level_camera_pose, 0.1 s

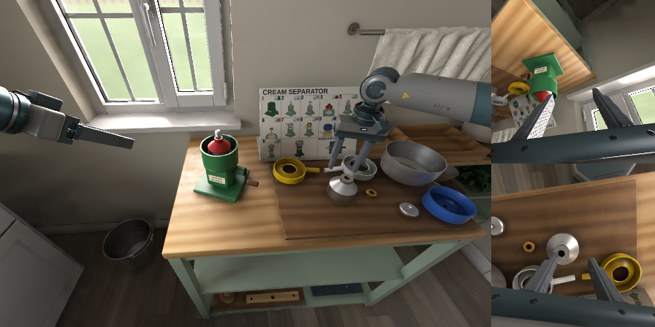R 315 437 479, -1 100 0, -97 -1 22, 62. L -314 273 395, 29 71 64, -91 0 42, 80. Base. Camera 579, 0 67 75, 100 0 0
R579609370499600500403499522062 L422568349529571564409500542080 B500500500

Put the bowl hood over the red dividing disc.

R585614369499600500403499522062
